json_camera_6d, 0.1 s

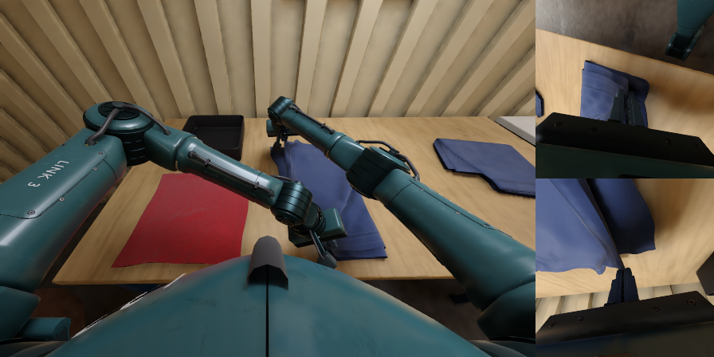R 66 -162 714, 14 15 98, -99 2 14, 1. L 154 161 441, 54 57 62, -84 37 40, 5. Base. Head 0 48. Camera 1287, 0 -67 -74
{"right": {"position": [0.066, -0.162, 0.714], "rotation": [-0.001, 0.989, -0.151, -0.991, 0.019, 0.136], "gripper": 0.001}, "left": {"position": [0.154, 0.161, 0.441], "rotation": [-0.001, 0.739, -0.674, -0.840, 0.365, 0.401], "gripper": 0.005}, "base": [0.000, 0.000, 0.000], "head": [-0.002, 0.839]}

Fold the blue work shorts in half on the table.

{"right": {"position": [0.062, -0.160, 0.717], "rotation": [-0.001, 0.989, -0.149, -0.990, 0.020, 0.142], "gripper": 0.000}, "left": {"position": [0.153, 0.163, 0.442], "rotation": [-0.002, 0.740, -0.673, -0.831, 0.373, 0.412], "gripper": 0.006}, "base": [0.000, 0.000, 0.000], "head": [-0.002, 0.838]}
